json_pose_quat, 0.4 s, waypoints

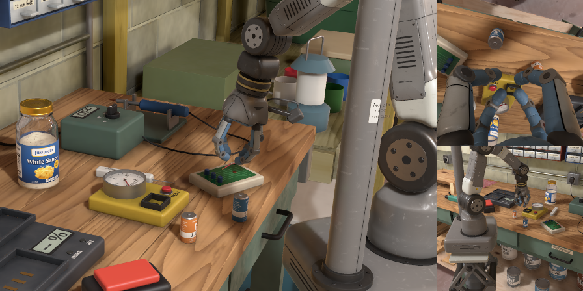R 283 217 140, 6 18 -98, -40 91 14, 27, tips 0 -24 120, 16 0 118, 0 16 118, -16 0 118. Camera -881 589 640, 89 -26 -37, -26 -96 6
{"arm": {"position": [0.283, 0.217, 0.140], "rotation": [0.048, -0.201, 0.975, 0.082], "gripper": 0.027, "thumb": [0.000, -0.024, 0.120], "index": [0.016, 0.000, 0.118], "middle": [0.000, 0.016, 0.118], "ring": [-0.016, 0.000, 0.118]}}

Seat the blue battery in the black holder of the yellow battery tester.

{"arm": {"position": [0.297, 0.189, 0.095], "rotation": [0.055, -0.218, 0.970, 0.088], "gripper": 0.050, "thumb": [0.000, -0.032, 0.123], "index": [0.032, 0.000, 0.123], "middle": [0.000, 0.032, 0.123], "ring": [-0.032, 0.000, 0.123]}}
